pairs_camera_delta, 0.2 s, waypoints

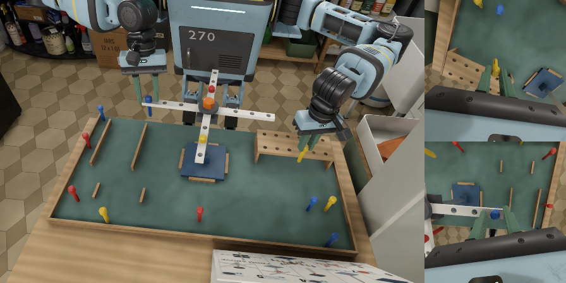R -174 -120 783, -1 83 56, -98 10 -17, 33. L 264 13 818, -7 66 75, -98 9 -17, 17. Base. Camera 1630, 7 -66 -75

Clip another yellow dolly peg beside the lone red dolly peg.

R: position x=+0 y=+0 z=+0 rotation rx=-0.2 ry=+0.0 rz=+0.2 | L: position x=-20 y=-47 z=-31 rotation rx=+0.1 ry=+0.1 rz=+0.0 grip=-8 | base forward=+0 left=+0 turn_left=+0.0
